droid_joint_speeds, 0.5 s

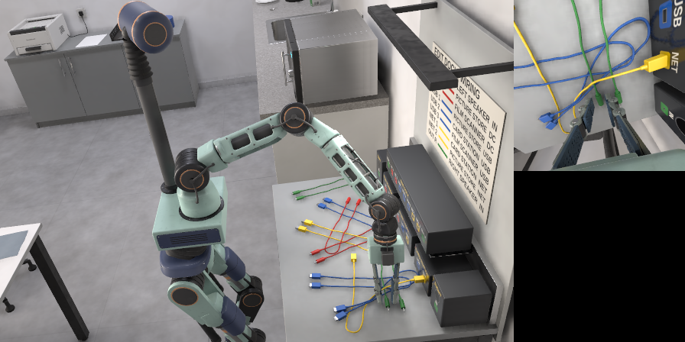R joints -5 66 -42 81 33 43 56, 565 -283 33, -3 -27 -96, 100 -9 0, 27. Torso joints 397. Base. Camera 313 -1231 1160, -6 83 -55, 99 -2 -13

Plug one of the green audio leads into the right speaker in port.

[0.01, 0.04, 0.02, -0.02, 0.01, -0.03, 0.00, 0.88, 0.000, 0.000, 0.000, 0.000]
